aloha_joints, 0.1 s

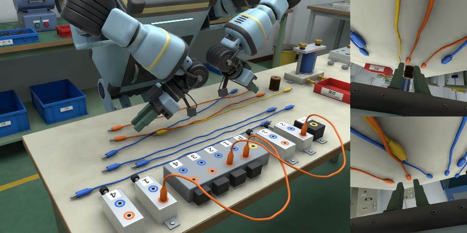R joints 140 24 -129 112 100 -105 5, 407 -274 845, -21 -73 -65, 96 -27 -1, 22. L joints 140 9 -126 114 100 -103 4, 398 189 844, 2 76 -65, -100 3 1, 22. Torso joints 340. Base. Camera 1092 -629 1274, -72 51 -47, 57 82 1
[2.447, 0.162, -2.194, 1.995, 1.743, -1.793, 0.075, 0.20, 2.445, 0.422, -2.254, 1.959, 1.751, -1.826, 0.084, 0.20, 0.340, 0.000, 0.000, 0.000]

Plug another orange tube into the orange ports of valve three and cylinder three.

[2.444, 0.179, -2.206, 2.005, 1.731, -1.792, 0.068, 0.20, 2.445, 0.446, -2.265, 1.977, 1.732, -1.820, 0.083, 0.20, 0.340, 0.000, 0.000, 0.000]
